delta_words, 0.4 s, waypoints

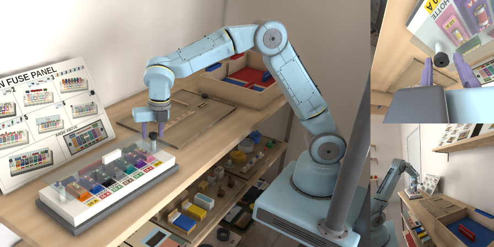R -53 568 1004, 0 100 1, -95 0 -30, 38. Base. Camera 677, 2 47 88, 100 -5 0

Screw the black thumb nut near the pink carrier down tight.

R left 9 away 10 ccw 48 B500500500
